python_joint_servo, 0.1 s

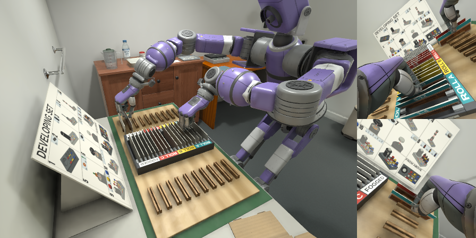R joints 127 33 -113 67 78 -45 44, 707 -209 921, 0 0 -100, 100 0 0, 0, tips 15 38 124, 16 56 125, 7 43 74, -10 40 66. L joints 116 23 -95 112 42 -91 99, 527 -1 927, 10 1 -99, -99 -13 -11, 0, tips 16 -39 124, 17 -53 126, 7 -45 63, -10 -43 56. Torso joints 395. Base. Camera 824 536 1348, -38 -76 -52, -90 44 0
right.servo_j([2.210, 0.583, -1.971, 1.172, 1.355, -0.794, 0.772])
right.gripper.move(0.000)
right.move_thumb(0.015, 0.038, 0.124)
right.move_index(0.016, 0.056, 0.125)
right.move_middle(0.007, 0.043, 0.074)
right.move_ring(-0.010, 0.040, 0.066)
left.servo_j([2.019, 0.393, -1.660, 1.951, 0.734, -1.592, 1.720])
left.gripper.move(0.000)
left.move_thumb(0.016, -0.039, 0.124)
left.move_index(0.017, -0.053, 0.126)
left.move_middle(0.007, -0.045, 0.063)
left.move_ring(-0.010, -0.043, 0.056)
torso.move(0.395)
base.move(0.000, 0.000, 0.000)

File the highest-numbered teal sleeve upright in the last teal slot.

right.move_thumb(0.015, 0.040, 0.124)
right.move_index(0.017, 0.051, 0.126)
right.move_middle(0.007, 0.043, 0.073)
right.move_ring(-0.010, 0.040, 0.065)
left.move_thumb(0.016, -0.037, 0.124)
left.move_index(0.017, -0.055, 0.126)
